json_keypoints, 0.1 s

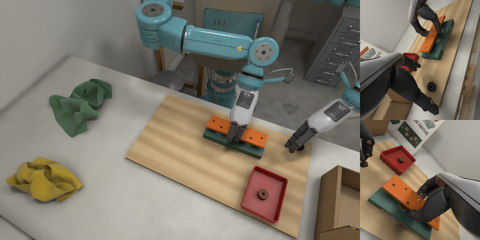R 508 81 69, -1 -2 -100, 98 -20 -1, 40, tips 14 19 124, 21 73 125, 4 74 125. L 489 267 72, 0 0 -100, -71 71 0, 96, tips 15 12 123, 24 -104 125, 6 -106 125. Base. Camera 852 28 592, -53 -19 -83, -27 96 -5
{"right": {"points": [509.5, 83.2, 188.7, 479.0, 87.1, 69.0, 537.4, 75.1, 68.5], "thumb": [14.1, 18.8, 124.3], "index": [20.9, 73.1, 124.9], "middle": [4.0, 73.9, 125.4]}, "left": {"points": [487.9, 266.5, 191.6, 447.5, 307.6, 71.5, 529.6, 225.7, 71.7], "thumb": [14.7, 12.3, 122.9], "index": [24.0, -104.4, 124.8], "middle": [6.1, -105.9, 125.4]}, "base": [0.0, 0.0, 0.000]}

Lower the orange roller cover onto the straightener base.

{"right": {"points": [509.6, 83.1, 184.4, 486.4, 85.6, 64.6, 530.2, 76.6, 64.2], "thumb": [15.2, 38.8, 120.4], "index": [20.4, 60.0, 122.0], "middle": [3.6, 67.3, 123.6]}, "left": {"thumb": [14.8, 12.4, 123.2], "index": [24.3, -106.2, 124.5], "middle": [6.2, -105.5, 125.4]}, "base": [-0.2, 0.0, 0.000]}
